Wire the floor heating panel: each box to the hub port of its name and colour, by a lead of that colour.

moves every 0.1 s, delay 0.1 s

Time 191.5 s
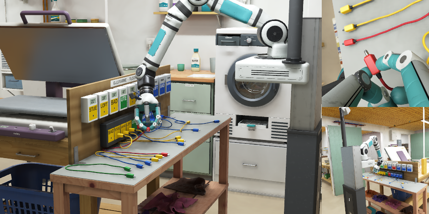C510 R487617771504583445508555583039t500528600i512498643m516522608r484522608l488498643e540482802

R502475522499519496500
R504479524499519497500
R506484526498518497500
R508489526498518497500
R510495527498519497500
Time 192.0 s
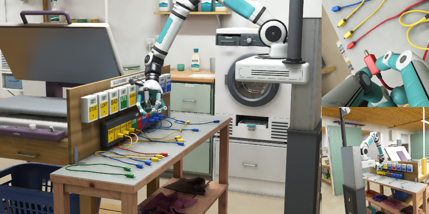C510 R488605783490582444540555573039t500528600i512498643m516522608r484522608l488498643e549469809

R512499528498519498500
R514501528498519498500
R515501528497519498500
R515502528497519498500
R514504528498519498500
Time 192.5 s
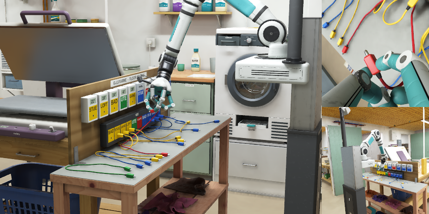C510 R493604798474580446565556552039t500528600i512498643m516522608r484522608l488498643e554464817

R514507527498519498500
R514510526497519499500
R512513526497519499500
R509515526497519499500
R506517525497519499500
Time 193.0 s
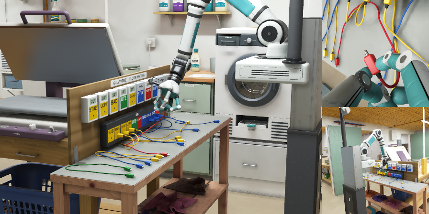C510 R499609812458579454580556523039t500528600i512498643m516522608r484522608l488498643e558464825

R503519523497519500500
R500520521497519500500
R497520520497519500500
R494519518497519500500
R492518515497519500500
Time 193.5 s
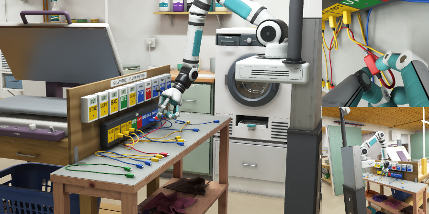C510 R499619824445576467583556490039t500528601i512498643m516522608r484522608l488498643e555472833

R488516512497519501500
R485515509497519502500
R483512507497519501500
R482509506498518501500
R484506505498516501500
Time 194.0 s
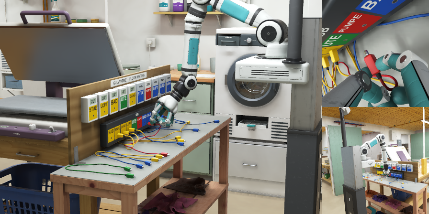C510 R490626830435574483573555459039t500528600i512498643m516522608r484522608l488498643e549480833

R487503504498512501500
R493501503499507501500
hold
hold
hold
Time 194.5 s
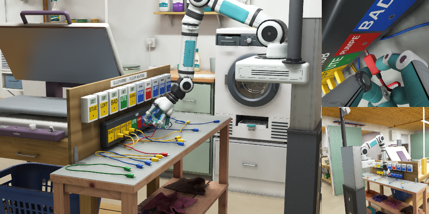C510 R485627832432573491566555448039t500528601i512498643m516522608r484522608l488498643e546482829

hold
R499503501501500503500
R497506502502500506500
R496505503502500505500
R496501503
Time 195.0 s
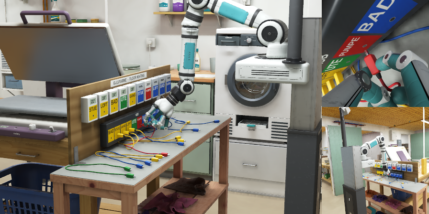C510 R484629832429570493563559449039t500528600i512498643m516522608r484522608l488498643e545485830

R495499503
R495499503
R495499504
R494498505
R492498505
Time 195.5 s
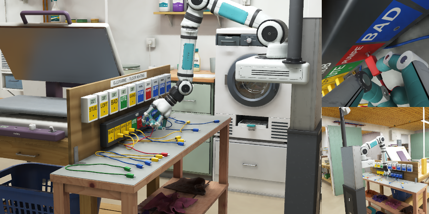C510 R482628834428569493562559449039t500528601i512500643m516522608r484522608l488500643e545486830

R492498505
hold
R496499503
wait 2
R496500502
R495500502
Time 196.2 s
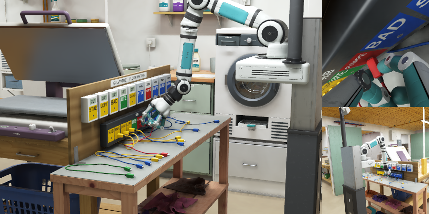C510 R480628835429570493563559449039t500528600i512502642m516522608r484522608l488502642e545486831

R495500502
hold
hold
R499501501
R501502499
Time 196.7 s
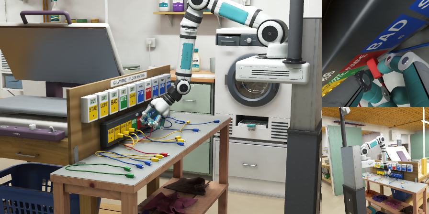C510 R480628835429570493563559449039t500528600i512503642m516522608r484522608l488503641e545486830

R501502499
hold
R500500501
hold
Ri502498498l498498499
Ri507496500l493496500
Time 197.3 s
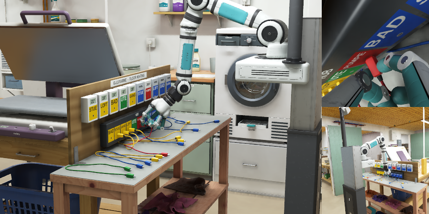C510 R480628834428569493562559449039t500528601i512501642m516522608r484522608l487501642e545486830

Ri507495500l493495500
Ri507496499l493495499
Ri507496502l494496502
Ri502498504l498498504
Ri497499502l503500502
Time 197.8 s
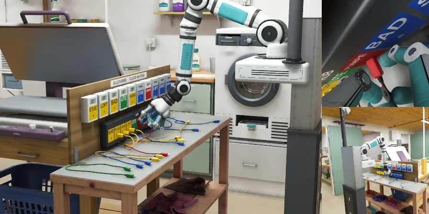C510 R480628834428569493562560449039t500528600i522495642m516522608r484522608l478495642e545486830

Ri496500502l503500502
Ri498500502l502500502
hold
hold
R508495498500499500500
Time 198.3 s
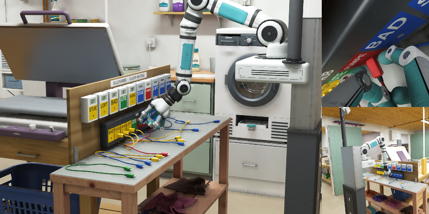C510 R480628834428569493562560449039t500528600i519494646m516522608r484522608l480494646e545486830

R514490495500496500500
R515489495501490499500
R515491496502484498500
R515492496502481498500
R515493495502481498500
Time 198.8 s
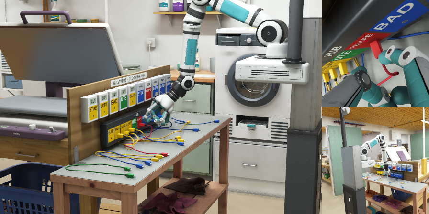C510 R486624832432571483571559462039t500528600i519494646m516522608r484522608l481494646e548481832

R515493493502481498500
R515493491502481499500
R514494491502480499500
R513495489502480499500
R512496488503480499500
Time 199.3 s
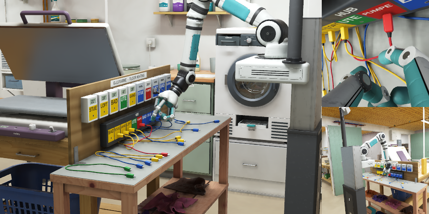C510 R494620827443574463581558492039t500528600i519494646m516522608r484522608l481494646e553477836

R512496486503481499500
R512496484503481499500
R511497483502481499500
R510498481502480500500
R509498480503480500500
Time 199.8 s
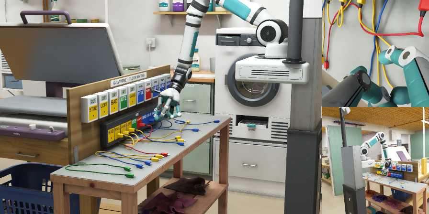C510 R500618818460577450579557524039t500528601i519494646m516522608r484522608l481494646e554474834

R508498478503481500500
R507498477503481500500
R507499475503481501500
R506499474503481501500
R505500472502481501500
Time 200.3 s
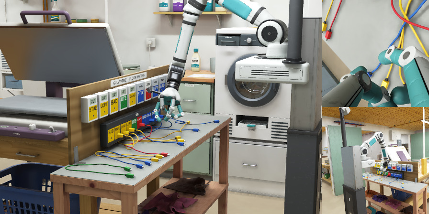C510 R504617806479580444564555553039t500528600i519494646m516522608r484522608l481494646e552473828

R504500471502480501500
R503501470502480501500
R502501468502481502500
R501501467502481502500
R500501467502481502500
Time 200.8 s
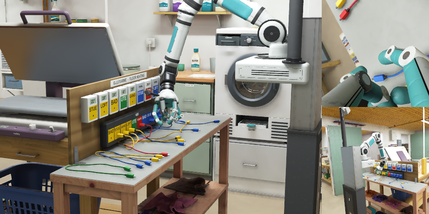C510 R506617789497582443540553575039t500528601i519494646m516522608r484522608l481494646e548473817

R499502466502481502500
R498502465502481503500
R497502465502481503500
R496502465501481503500
R496503465501481502500
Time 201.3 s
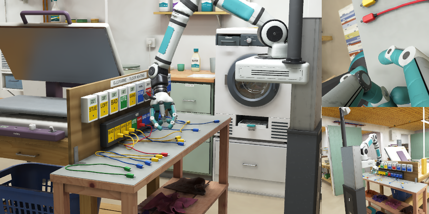C510 R504618771513585449508551586039t500528600i519494646m516522608r484522608l481494646e544475802

R495504464501481503500
R494504464501481503500
R493505465501481503500
R493505467500481503500
R493505468500481503500
